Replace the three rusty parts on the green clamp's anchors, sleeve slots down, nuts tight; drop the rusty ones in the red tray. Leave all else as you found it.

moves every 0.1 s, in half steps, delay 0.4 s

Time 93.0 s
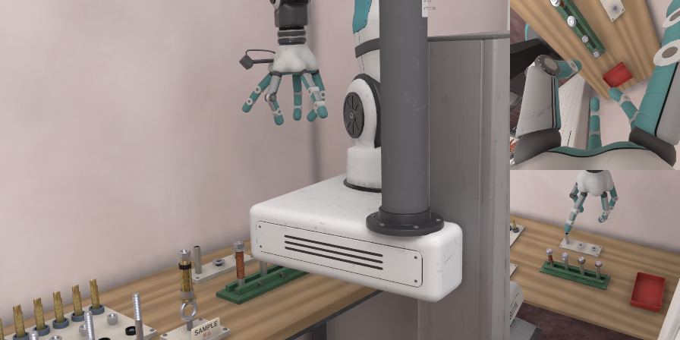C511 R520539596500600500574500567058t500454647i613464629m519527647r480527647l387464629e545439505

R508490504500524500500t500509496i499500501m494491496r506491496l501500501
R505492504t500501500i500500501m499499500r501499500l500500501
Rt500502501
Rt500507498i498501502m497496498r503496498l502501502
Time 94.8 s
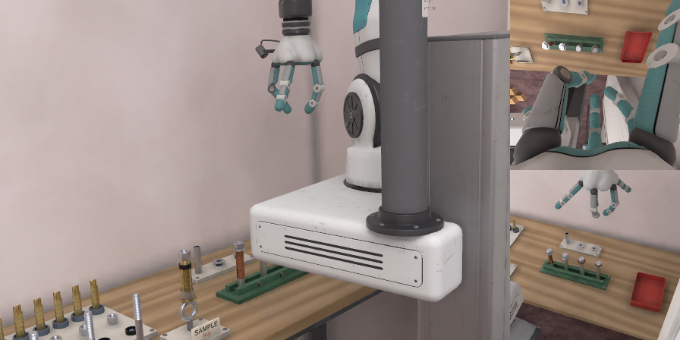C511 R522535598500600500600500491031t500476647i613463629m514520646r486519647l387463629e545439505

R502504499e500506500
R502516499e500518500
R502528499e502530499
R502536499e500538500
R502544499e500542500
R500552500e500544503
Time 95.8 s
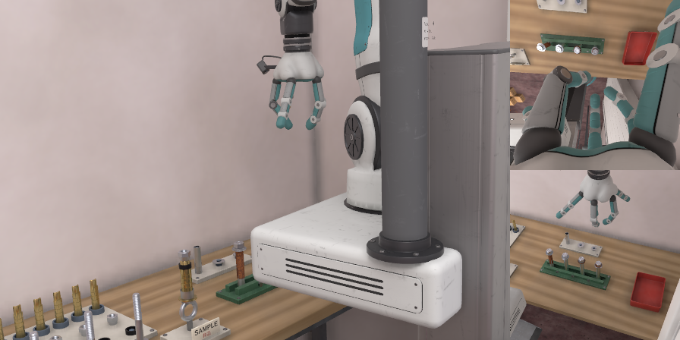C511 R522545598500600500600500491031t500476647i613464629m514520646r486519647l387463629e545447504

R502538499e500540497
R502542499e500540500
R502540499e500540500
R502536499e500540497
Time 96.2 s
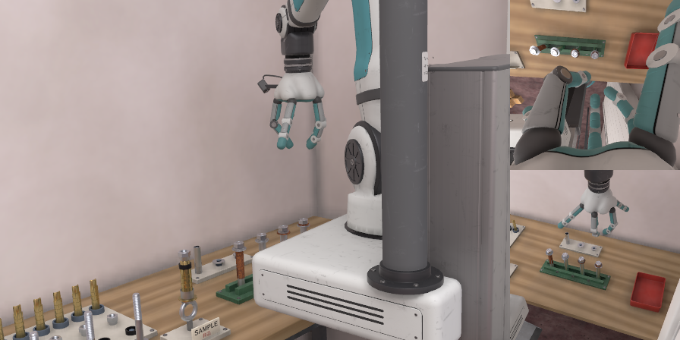C511 R522555598500600500600500491031t500476647i613464629m514520646r486519647l387463629e545456505

R502536499e500540497
R502540499e500540500
R502540499e500540500
R500540500e500540500
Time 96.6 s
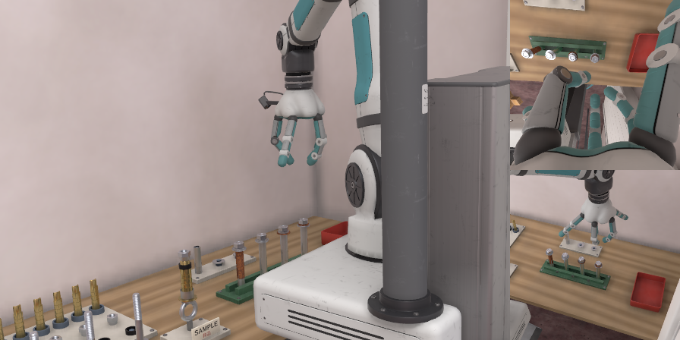C511 R522564598500600500600500491031t500476647i613464629m514520646r486519647l387463629e545465505

R500538500e500540500
R502538499e502540499
R502538499e500540497
R502538499e502540499
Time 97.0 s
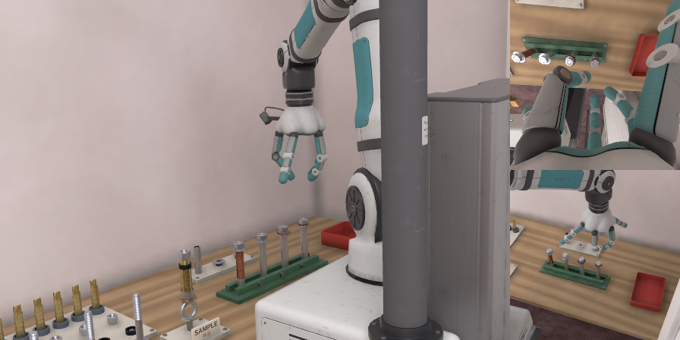C511 R522572598500600500600500491031t500476647i613464629m514520646r486519647l387463629e545474505

R502536499e500540497
R502530499e500540497
R501520502e502534496
R501510502
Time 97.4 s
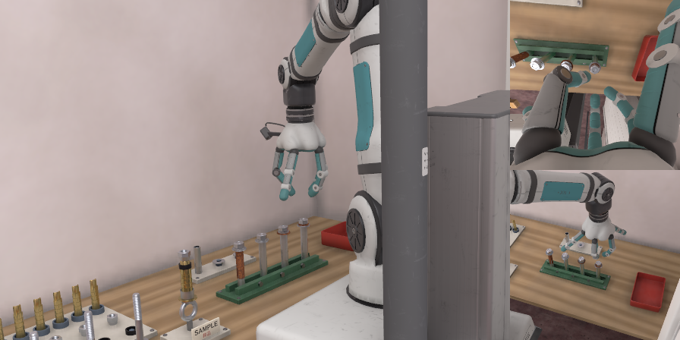C511 R522581598500600500600500491031t500476647i613464629m514520646r486519647l387463629e545482505

hold
R502500499
hold
hold
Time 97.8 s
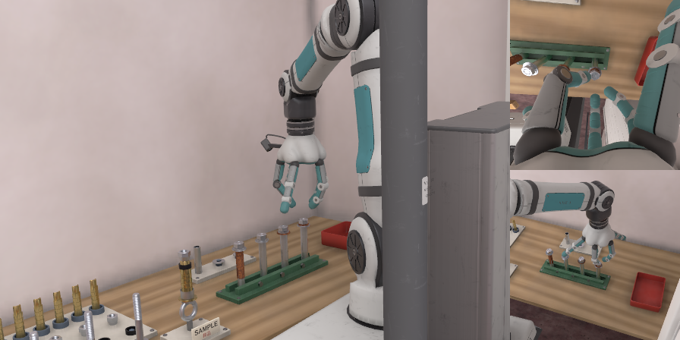C511 R522587598500600500600500491031t500476647i613464629m514520646r486519647l387463629e545491504

R500508500
R500516500
R500516500
R502512499
R500508497
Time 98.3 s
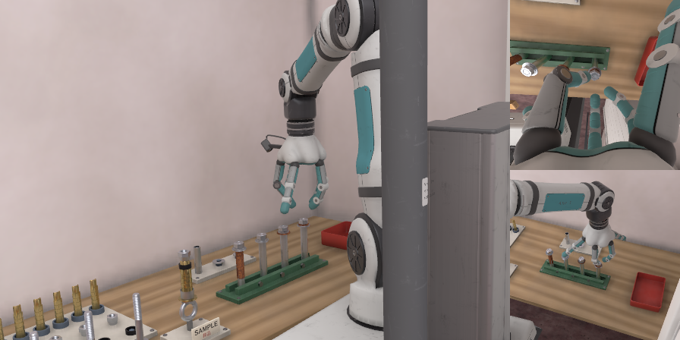C511 R523587598500600500600500491031t500476647i613464629m514520646r486519647l387463629e545491504

R502506499
hold
hold
hold
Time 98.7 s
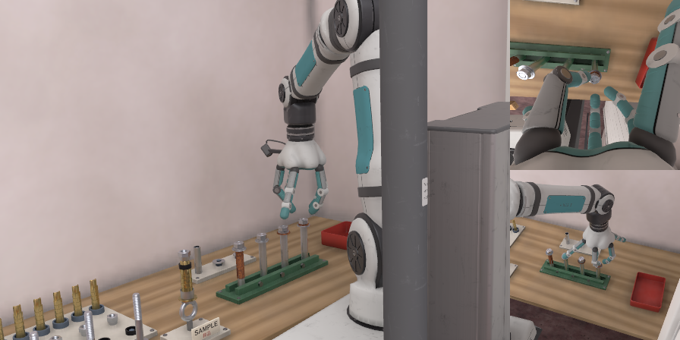C511 R522590598500600500600500491031t500476647i613464629m514520646r486519647l387464629e545491506

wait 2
R500510500503502500500
R499522498
R500524497500500500500
R500520500
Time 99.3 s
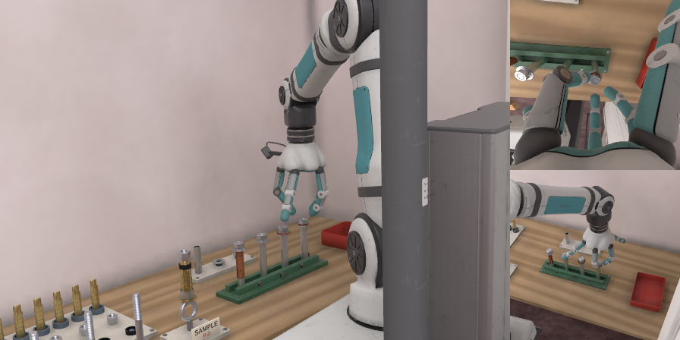C511 R522591598500600500600500491031t500476647i613464629m514520646r486519647l387463629e545491506

R502512499
R502504499
hold
Rt500502500m500499501r501498500
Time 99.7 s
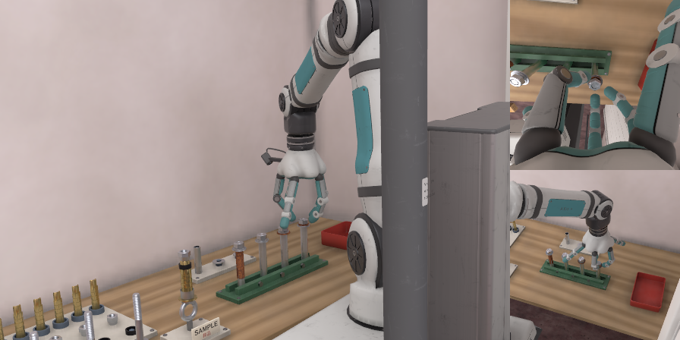C511 R522595598500600500600500491031t500476647i613464629m514520646r486519647l387464629e545492507

Rt500506500m498496501r503495500
Rm497496500
Rt500506500m496495500r503495500
Rt500506500m496495500r504495500
Rt500506500m497495500r504495500
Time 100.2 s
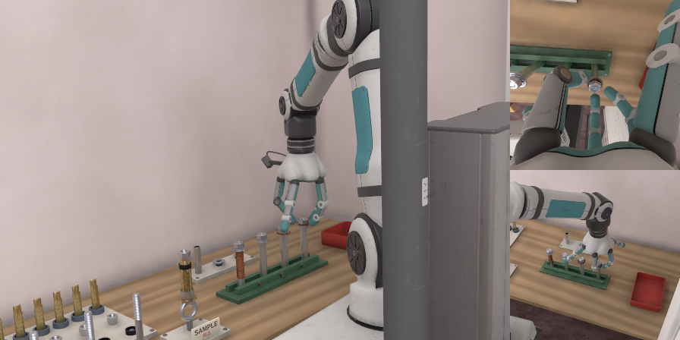C511 R522596598500600500600500491031t500476647i613464629m514520646r486519647l387464629e545492507

Rt500501499m496495499r501499499
Rt500503498m498498499r502497498
Rt500516490i498500501m492489492r509487491l502500501
Rt500527482i496501504m486481485r515479484l504501504
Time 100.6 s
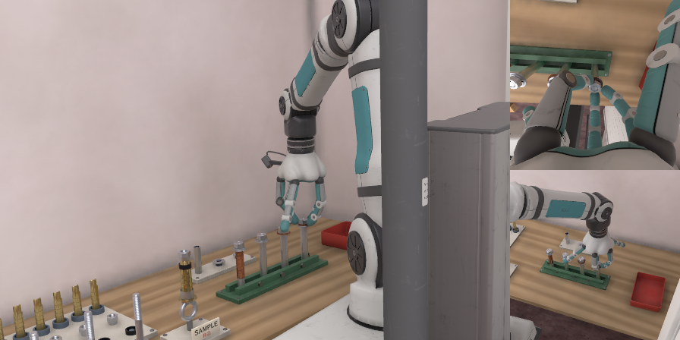C511 R522596598500600500600500491019t500483647i613464629m511515647r490514647l387464629e545492507

Ri494502505l506502505
Ri494502505m487483486l506502505
Rt500524484i494502505r512479485l506502505
Ri494502505l506502505
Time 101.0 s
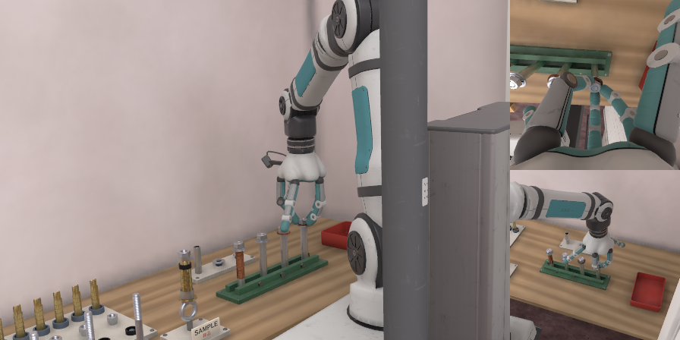C511 R522596598500600500600500491015t500485647i611464631m509512647r491513647l389464631e545492507

Ri494502504l506502504
R502498499500494500500i494502504l506502504
R502498499500458500500
R502496499500418500500i494502504m488483487l506502504
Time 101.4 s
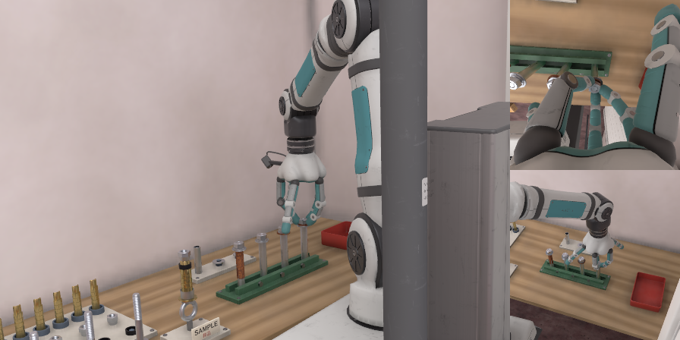C511 R522596598500600500600500491013t500485646i605466636m509511646r492513647l395466636e545492508

R500496497500400500500t500526482m489481486r515479484
R502498496500396500500t500530478m490477484r520477480
R504498495500396500500t500533474m490475481r523476476
R504496495500396497500
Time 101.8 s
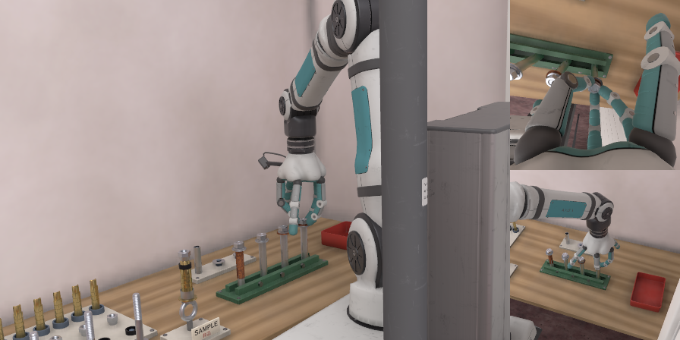C511 R522596598500600500600500503013t500485646i599468640m507512646r490512647l401468640e545492508

R502496496500396497500m487477481
R503496498500396500500m485478480r517473477
R503496498500396500500
R504496499500396500500
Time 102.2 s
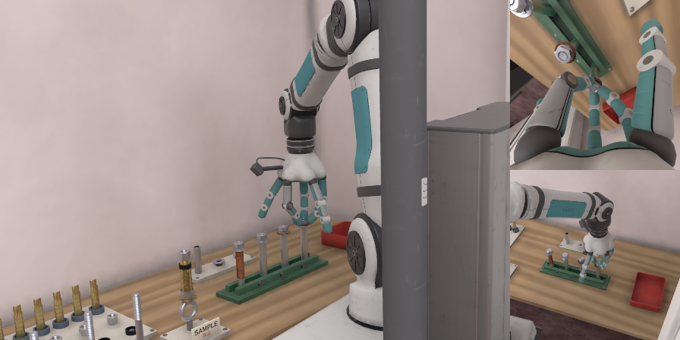C511 R522596598499600500571500571012t500485646i594469643m506511646r490512647l406469643e544492508

R504496499500396500500t499532475r515472477
R504496499502396499500
R504496499502396499500
R503496500502396499500r514472478
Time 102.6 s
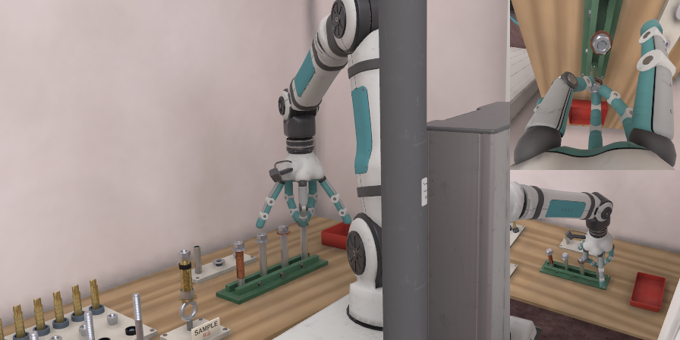C511 R522596598500600501492499600012t500486646i594469644m508511646r493513647l406469644e545492507

R504496502499396498500
R504496502500396500500
R504496502502396499500
R504496502502396499500m485478481r514471477
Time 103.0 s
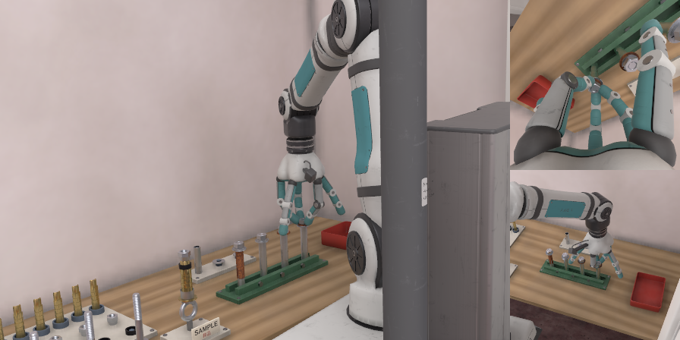C511 R522596598500600501425499566012t500486646i594469644m508511646r493513647l406469644e545492507

R502496503502396499500
R502496503500396500500
R502496503500396500500
R501496504500398500500
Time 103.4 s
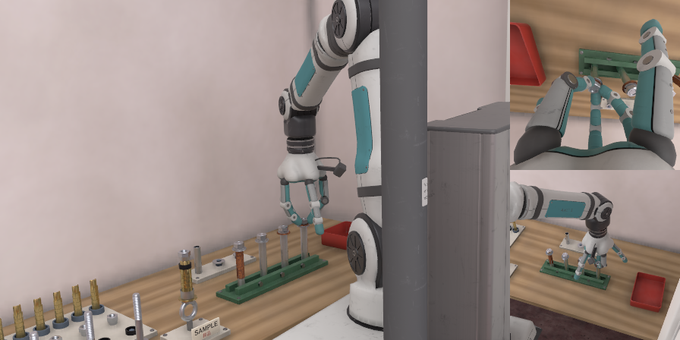C511 R522596597500600500400500495012t500486646i594469644m508511646r492513647l406469644e545492507

R500496503502398499500
R500496503503396500500
R500496503501398502500t500528480m488480485r513474481
R500496503500432500500t500513493m495491495r505488494
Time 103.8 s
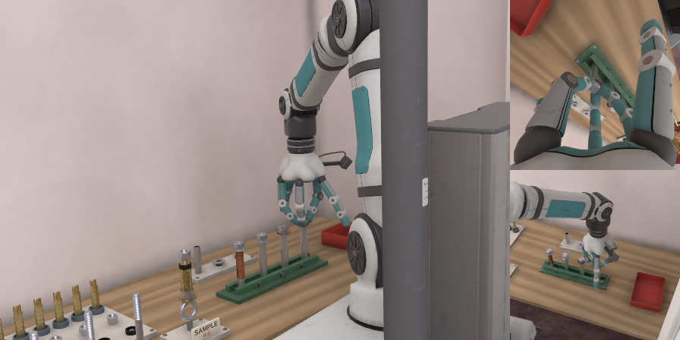C511 R522596597500600500432500427012t500486646i594469644m507511646r492512647l406469644e545492507

R498496501500476500500t500499500m500501500r501500500
R498498501500532500500r500500499
R500498500501580502500m500500499r500500499
R500498500501602502500t500500499m500500499r499500499
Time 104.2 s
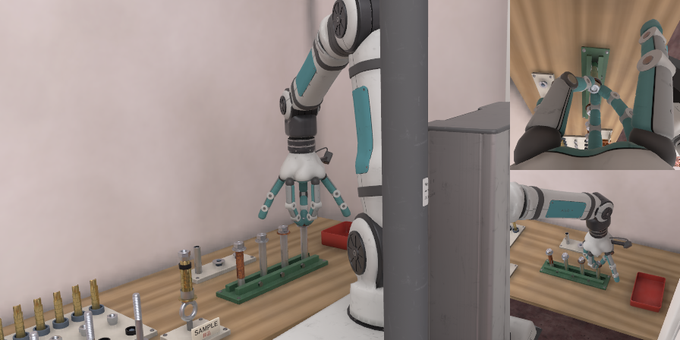C511 R523596598500600500498500400012t500486646i594469644m507511646r492513647l406469644e545492507

R500498500500608500500t500498499m500501499r498500499
R500498500500608500500t500495499i504499497m502504499r495503499l496499497
R500500500500606500500t500495500i510497493m502505499l490497493
R500500500500606500500t500497501i514495490m502504500r497502500l486495490
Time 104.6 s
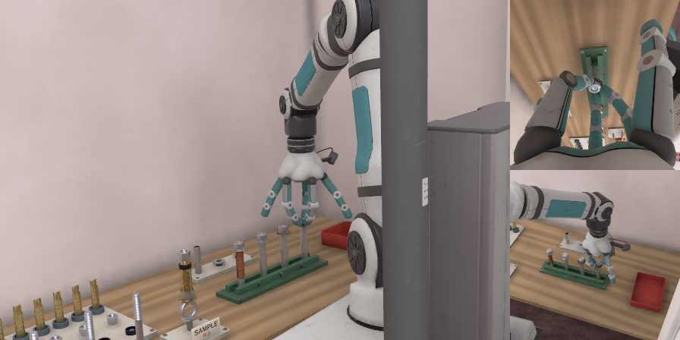C511 R522596598500600500466500406017t500483647i594469644m509513647r492515647l406469644e545492507

R500500500500608500500i512496491m502502501l488496491
R502498499500608500500i510497492m501500501l490497492
R502498499501606502500
R502498499501606502500i504499496r501499500l496499496
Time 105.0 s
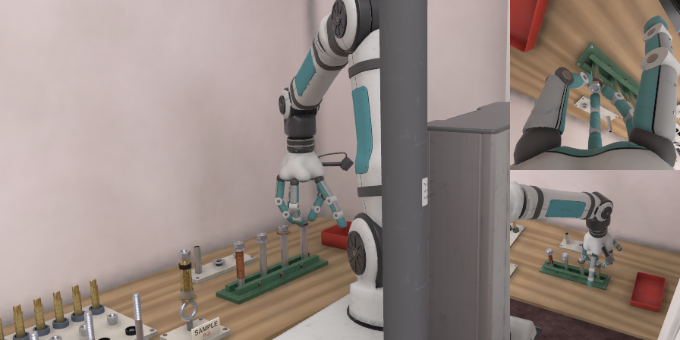C511 R522596598500600500413500450024t500479646i597469641m511516646r488517646l403468641e545492507

R502500499498606501500i502499498l498499498
R502500499498608501500
R501498502500608500500
R502498499500606500500
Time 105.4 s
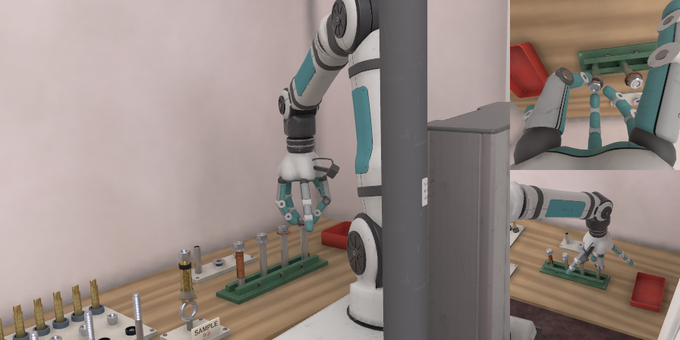C511 R522596598500600501407500537027t500478647i611464631m513518647r487518646l389464631e545492507

R502500499501606502500
R502500499501606502500
R500498500500606500500
R500498500500608500500
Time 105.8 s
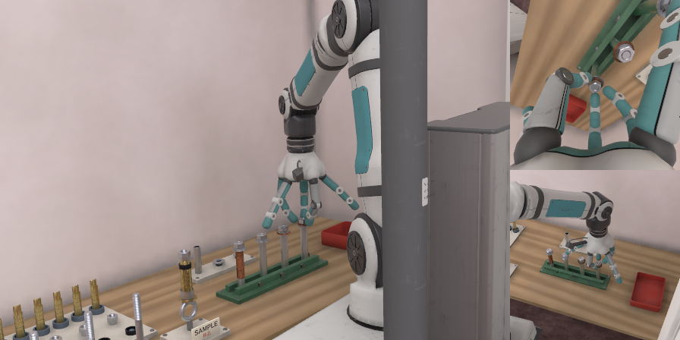C511 R522596598500600500462500593026t500478647i613463629m513517647r488517646l387463629e544492507

R502500499501608502500
R502500499501606502500
R502498499500606503500
R502498499498606501500
